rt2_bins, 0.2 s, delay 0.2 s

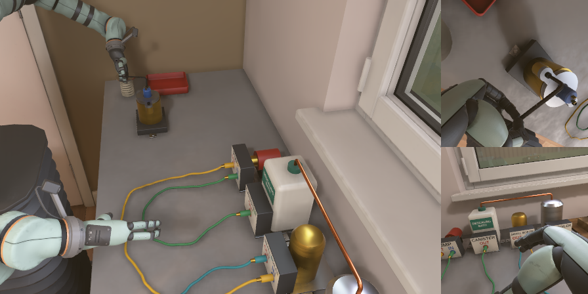R 383 -239 196, 36 70 -62, 89 -45 2, 81, tips 13 -10 103, 18 89 104, 3 90 105. L 362 428 148, 2 -100 -6, -4 -7 100, 0, tips 15 -31 90, 16 -43 92, 6 -38 52. Base. Camera 449 -720 751, 16 76 -63, 98 -20 1

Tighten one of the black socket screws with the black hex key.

0 128 128 128 128 128 128 0 128 128 128 128 128 128 128 128 128 128 127 131 128 128 128 254 128 128 128 128 128 128 128 128 128 128 128 128
